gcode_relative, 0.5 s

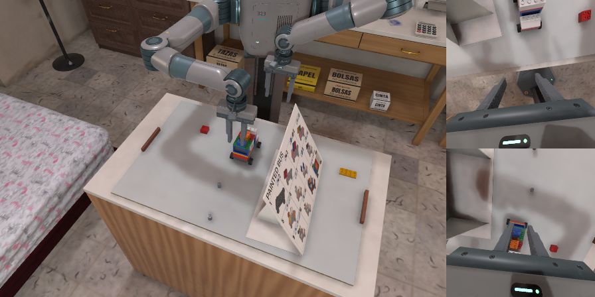R 638 -160 1023, 0 0 -100, -31 -95 0, 38. L 394 11 1032, 1 0 -100, -38 -93 0, 80. Base. Camera 1431 -167 1876, -66 -4 -75, -3 100 -2

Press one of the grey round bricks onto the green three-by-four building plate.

T1 G91 G1 X76.6 Y-44.3 Z-53.0 A0.3 B0.1 C9.6 S37.7
